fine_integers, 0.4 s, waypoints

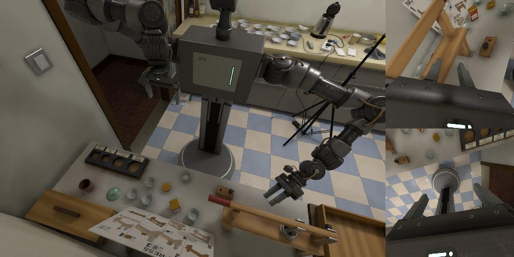R 353 -157 452, 0 0 -100, 0 -100 0, 110. L 508 361 170, 63 -60 -49, -74 -28 -61, 40. Base. Camera 832 119 924, -60 -19 -78, -32 95 1
35319,-15734,45162,-31405,0,-18,11000,50845,36054,16983,-19404,18803,-15847,4006,0,0,0

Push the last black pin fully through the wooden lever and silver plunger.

35340,-15746,45150,-31398,-1,-16,11000,47776,27942,13121,-25231,19695,-12680,4006,5,0,-3
